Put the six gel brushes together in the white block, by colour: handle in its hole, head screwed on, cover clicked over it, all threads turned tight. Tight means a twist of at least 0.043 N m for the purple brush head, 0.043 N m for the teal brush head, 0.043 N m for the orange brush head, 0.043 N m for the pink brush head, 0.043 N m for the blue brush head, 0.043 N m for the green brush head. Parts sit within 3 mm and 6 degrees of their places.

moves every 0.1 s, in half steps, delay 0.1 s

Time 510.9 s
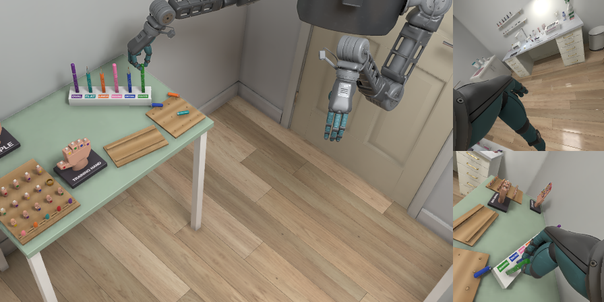C550 R443850641506600503410507456008t515534624i524557626m507556626r490540566e537805701 L593799530500600500521500598096t515512623i521394624m504394625r487393622e651818585

Rt501514496i499496498m499495498
Ri499495498r500500497
R500496500t500511497i499494498m500494497r500500497
R500492500t500510497r500500497
R500486500r500500497
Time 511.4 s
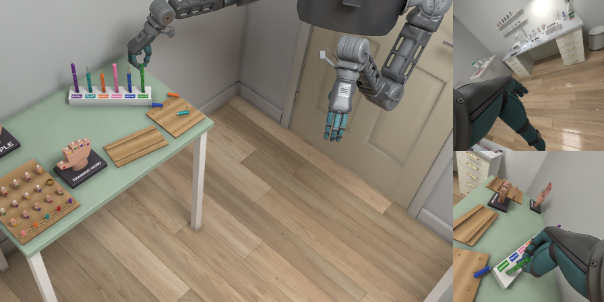C550 R443849641506600503410507456005t516537624i524558625m506556625r490540562e537805701 L593799530500600500521500598096t515512623i521394624m504394625r487393622e651818585

R500482500
R500484500r500501497
hold
R500498500
Rr500501498
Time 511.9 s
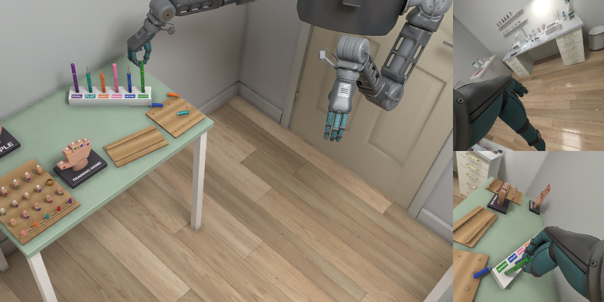C550 R443846641506600503410506456005t516537624i524558625m506556625r490541557e536804701 L593799530500600500521500598096t515512623i521394624m504394625r487393622e651818585

hold
R500506500
R500514500r499502499
R500520500
R500516500
R500510500
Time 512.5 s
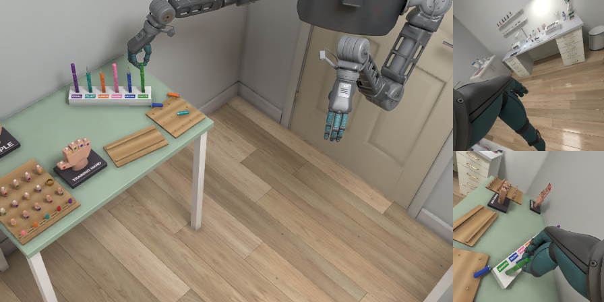C550 R443849641506600503410507456005t516537624i524558625m506556625r489543555e537805701 L593799530500600500521500598096t515512623i521394624m504394625r487393622e651818585

hold
R500502500
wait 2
R500500500500502500500t500505498i499497499m500497499
Rt500501500i500500501m500500501
R500498500t500498500i500502500m500502500
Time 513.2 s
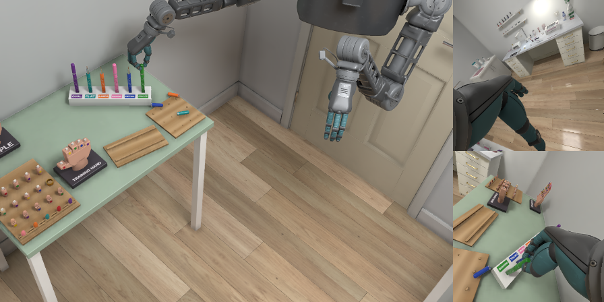C550 R442850641506600503410506457006t515536624i524558625m506556625r489544555e537805701 L593799530500600500521500598096t515512623i521394624m504394625r487393622e651818585

R500496500t500496500i500504500m500504500
R500490500500498500500t500494500i500506499m500508499r500499503
R500482500i500506500r501497506
R500474500t500497500i500502500m500504500r501497506
R500474500r501498507
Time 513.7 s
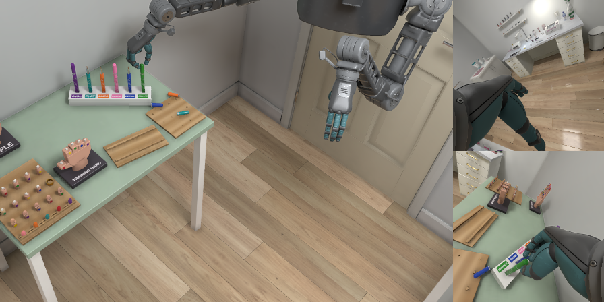C550 R443847641506600503410506456019t515530625i524564625m506564625r490541559e536805701 L593799530500600500521500598096t515512623i521394624m504394625r487393622e651818585

R500482500
Rr500500504
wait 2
Rt500499500i500502501m500499499
Rt499490502i499513503m499492494
Rt499475502i497527502m499481477
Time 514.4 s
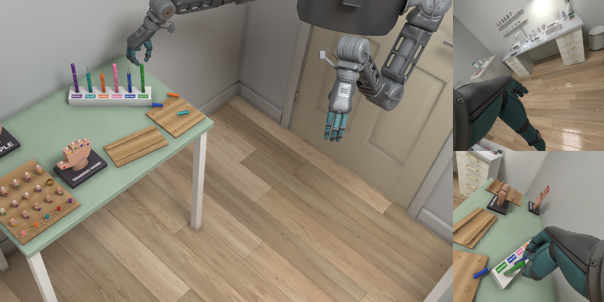C550 R443844641506600503410506456019t515530624i524564625m506564625r490540566e536804702 L593799530500600500521500598096t515512623i521394624m504394625r487393622e651818585

Rt500464500i496535499m499481461
Rt501467497i493529496m501489458
Ri494517496m501497475
Rm501499490
Rt500497499m500500496
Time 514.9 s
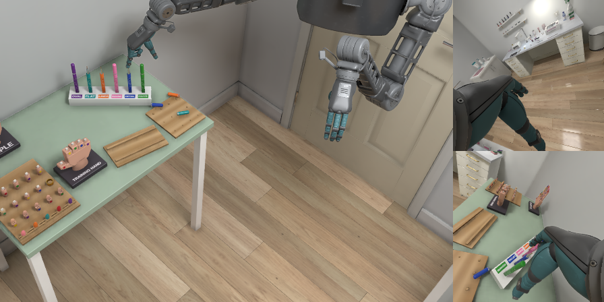C550 R443844641506600503410506456068t515491624i517604625m506543579r490540566e536804702 L593799530500600500521500598096t515512623i521394624m504394625r487393622e651818585

hold
R504498495504494502500t500511501i500484501
R513494490510480507500t500516502i500483502
R520492485515470511500t500515501i500485501
R524496484514466513500t500512500i500488500
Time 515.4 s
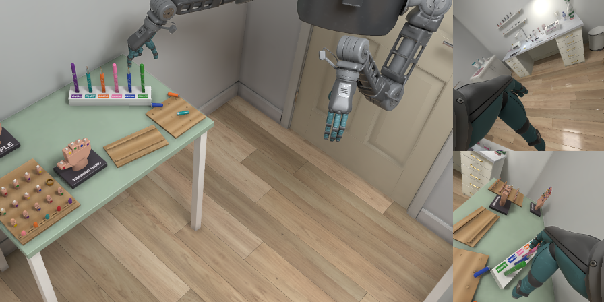C550 R444844640504600506413506451056t516497624i515593625m506543575r490540566e536803703 L593799530500600500521500598096t515512623i521394624m504394625r487393622e651818585

R525500483514464513500t500511500i500488500e518500504
R527502483513464515500t500512500i500489500e522506499
R526504481513464515500t500511500i500488500e521500507
R526510485512466516500t500510500i500488500e523498508
R526512485511466516500t500509500i500489500e525498507
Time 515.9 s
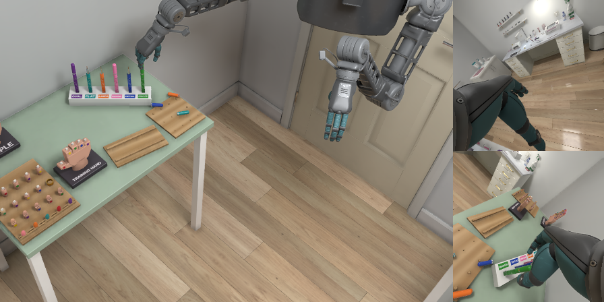C550 R450844636487598517432504427030t515515625i515576626m506543575r490540566e540801705 L594799530500600500521500598096t515512623i521394624m504394625r487393622e651818585

R527516483508464517500t499509500i499494500e531500505
R526520485508464517500t500500499i500497499e529496508
R525526487507466518500t500505498i500493498m500500498r500500499e525488513
R525532487505466518500t500501500i500498500m500500499r499500500e521482518
R525540487505464519500t500506499i500495499m500500499r500500499e515478520
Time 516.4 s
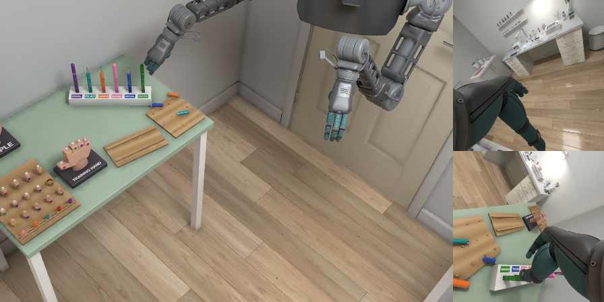C550 R455848632466592518457502410015t515523624i516564625m506543574r490540566e547800707 L593799530500600500521500598096t515512623i521394624m504394625r487393622e651818585

R525550487503464519500t500509499i501493499m500500497r500500497
R525564487503464519500t500503500i500502500m500500501r500500501
R525578489501468518500i500501500m500500501r500500501
R519592491500472515500i499506501r500500502
R515586496500478511500
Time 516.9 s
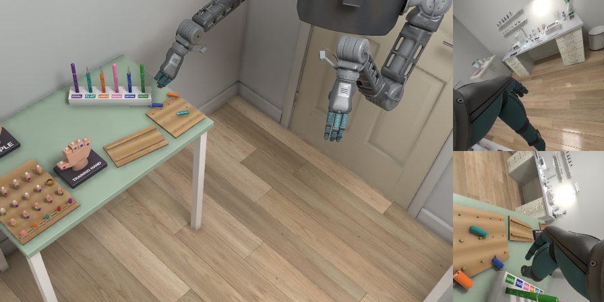C550 R461862629447584507487500401007t515530624i516561625m506543573r490540565e548795711 L593799530500600500521500598096t515512623i521394624m504394625r487393622e651818585

R508566497499486506500i499503501
R503540499498494504500
R501518498
hold
hold
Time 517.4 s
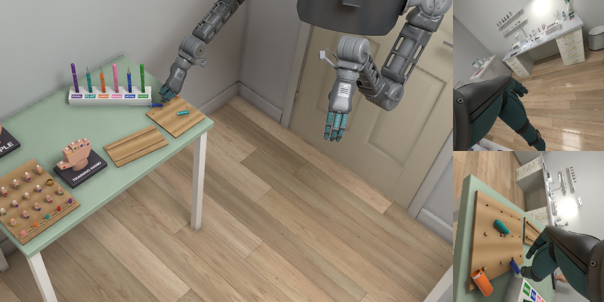C550 R463877628441581500498499400010t515529624i515564625m506543574r490540566e543795711 L593799530500600500521500598096t515512623i521394624m504394625r487393622e651818585

hold
R500500500
R500502500
R494514499500502500500
R485526500501504498500
R483532499501504498500
R483530499501504498500
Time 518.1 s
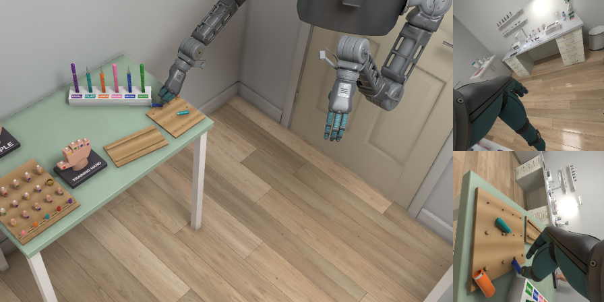C550 R461880628441581501496499400010t515529624i515564626m506543574r490540566e542797710 L593799530500600500521500598096t515512623i521394624m504394625r487393622e651818585

R491526500
R497522501
R500518500
R500512500
R500506500
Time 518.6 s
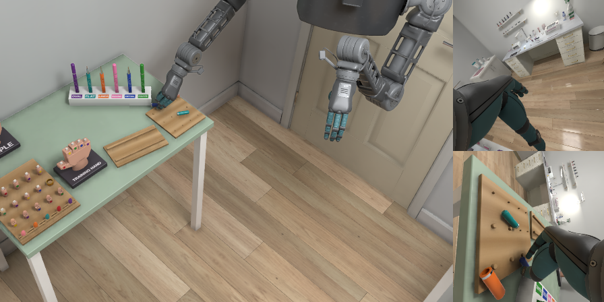C550 R459886628442582502495499400010t515529624i515564626m506543574r490540566e539799707 L593799530500600500521500598096t515512623i521394624m504394625r487393622e651818585

hold
hold
Rt500504500i501495500
hold
Ri501494500
Rt500503500i501493499
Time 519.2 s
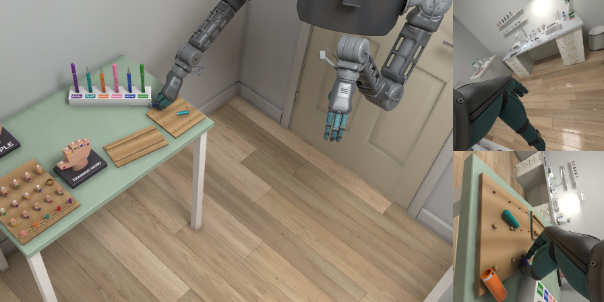C550 R459887627442581502495499400006t515532624i515563626m506543574r490540566e539800707 L593799530500600500521500598096t515512623i521394624m504394625r487393622e651818585

Rt500503500i501492499
Ri501492499
Rt500501500i501495499
Rt501508497i502489496m500500498r500500498
Rt501514495i503484493m500500497r500500497
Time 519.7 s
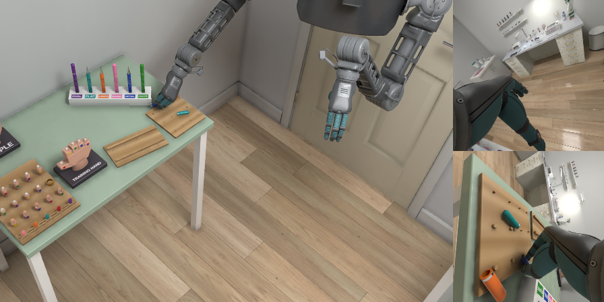C550 R459886627442581502495499400003t515533624i516559626m506543574r490540566e539800707 L593799530500600500521500598096t515512623i521394624m504394625r487393622e651818585

Rt502516494i503483493m500500497
R501496503t502516494i503483493m500500497r500500497
R501482503m500500497r500500497
R500462500t501513496i502486495m500500497
R498446499t501507498i501491497m500500497r500500497
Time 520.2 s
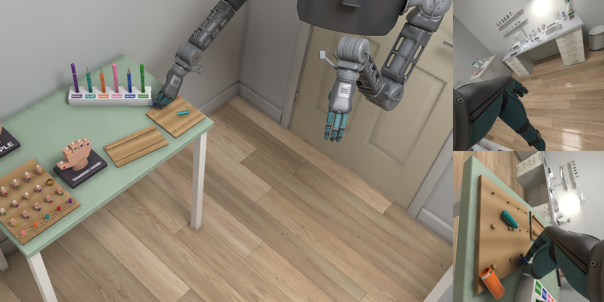C550 R459884628442582503495499400000t515536623i517557625m506544569r490540561e540799707 L593799531500600500521500598096t515512623i521394624m504394625r487393622e651818585

R498444499t500505499i500493498m500500497e519488513
R500454500t501506499m500500497r500501497e516490509
R501470498m500500497e508494506
Rt501507498m500501498e503496503
Rr500501499
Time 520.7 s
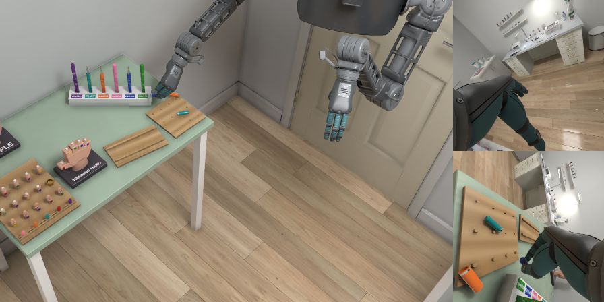C550 R459873627442582502495499400001t515534624i516557625m506544565r490541557e543796710 L593799530500600500521500598096t515512623i521394624m504394625r487393622e651818585

hold
hold
R497474501501504498500
R493448501499508493500t501506498i501494498
R488422503498514484500i501495498r500500501e509496504
